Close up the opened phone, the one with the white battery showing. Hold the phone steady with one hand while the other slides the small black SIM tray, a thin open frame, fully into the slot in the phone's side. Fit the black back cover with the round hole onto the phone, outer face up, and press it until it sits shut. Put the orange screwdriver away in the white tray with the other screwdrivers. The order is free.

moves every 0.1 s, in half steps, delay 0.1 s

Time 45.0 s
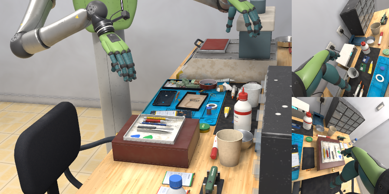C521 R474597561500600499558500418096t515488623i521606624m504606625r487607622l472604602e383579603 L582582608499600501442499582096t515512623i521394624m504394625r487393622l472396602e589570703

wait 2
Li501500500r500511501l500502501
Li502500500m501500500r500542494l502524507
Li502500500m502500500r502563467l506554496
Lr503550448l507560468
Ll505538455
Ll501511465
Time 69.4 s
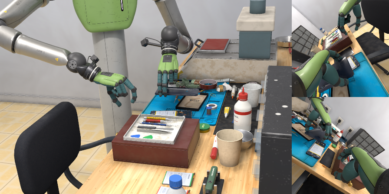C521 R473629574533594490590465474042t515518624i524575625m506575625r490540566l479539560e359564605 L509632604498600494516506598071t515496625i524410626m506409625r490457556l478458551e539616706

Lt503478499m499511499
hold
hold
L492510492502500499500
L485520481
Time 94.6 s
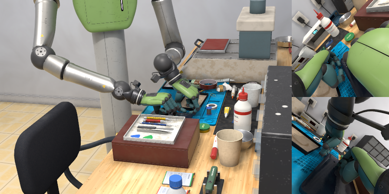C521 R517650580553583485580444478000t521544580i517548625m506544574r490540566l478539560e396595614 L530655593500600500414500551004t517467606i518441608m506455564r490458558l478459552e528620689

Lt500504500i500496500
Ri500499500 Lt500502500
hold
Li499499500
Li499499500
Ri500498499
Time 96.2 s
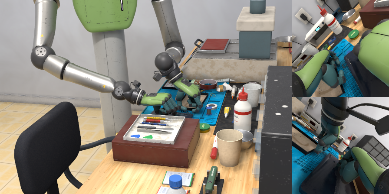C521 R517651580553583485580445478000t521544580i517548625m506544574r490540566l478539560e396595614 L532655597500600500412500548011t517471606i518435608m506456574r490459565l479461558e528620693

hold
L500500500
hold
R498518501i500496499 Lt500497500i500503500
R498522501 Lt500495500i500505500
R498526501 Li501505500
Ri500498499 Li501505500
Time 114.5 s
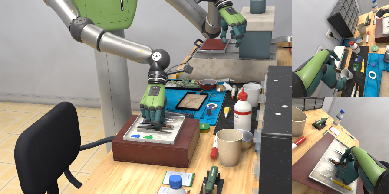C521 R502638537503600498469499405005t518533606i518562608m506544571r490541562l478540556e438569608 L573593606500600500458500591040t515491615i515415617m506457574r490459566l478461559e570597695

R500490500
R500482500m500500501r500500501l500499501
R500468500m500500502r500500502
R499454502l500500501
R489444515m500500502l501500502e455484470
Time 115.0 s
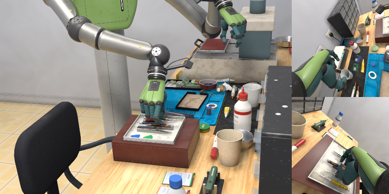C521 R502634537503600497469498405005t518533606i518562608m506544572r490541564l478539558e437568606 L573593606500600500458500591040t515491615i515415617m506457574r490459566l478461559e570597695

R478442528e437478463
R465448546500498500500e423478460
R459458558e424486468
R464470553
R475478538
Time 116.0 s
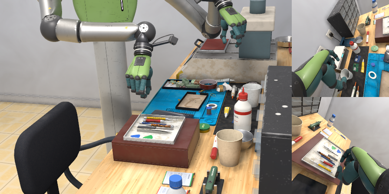C521 R492617551503600497470498405005t518533606i518562608m506544574r490541566l479539560e415564596 L573593606500600500458500591040t515491615i515415617m506457574r490459566l478461559e570597695

hold
hold
hold
hold
hold
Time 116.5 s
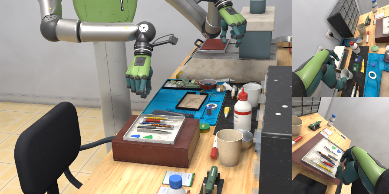C521 R492617551503600497470498405005t518533606i518562608m506544574r490541566l479539560e415564596 L573593606500600500458500591040t515491615i515415617m506457574r490459566l478461559e570597695

done
